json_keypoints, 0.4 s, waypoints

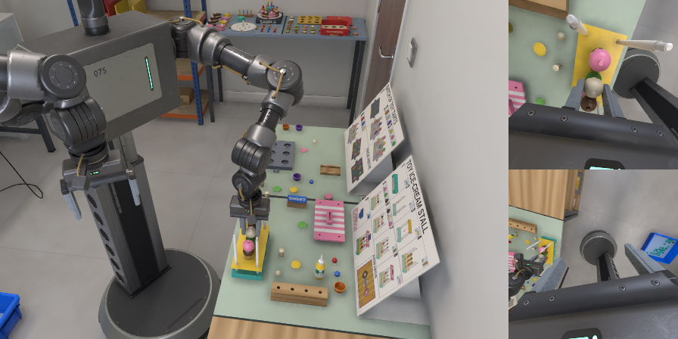R 415 -259 436, 0 0 -100, -47 -88 0, 110. L 486 103 114, 0 0 -100, -84 -54 0, 33. Base. Camera 1069 -507 1019, -53 58 -62, 74 67 -2
{"right": {"points": [415.2, -259.5, 556.2, 445.8, -202.1, 436.2, 384.4, -316.7, 436.2]}, "left": {"points": [485.7, 103.1, 234.3, 463.4, 88.5, 114.4, 508.0, 117.3, 114.3]}, "base": [0.0, 0.0, 0.000]}

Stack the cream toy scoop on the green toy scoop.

{"left": {"points": [485.5, 103.0, 224.6, 467.6, 91.0, 104.7, 503.8, 114.3, 104.6]}, "base": [0.1, 0.0, 0.000]}
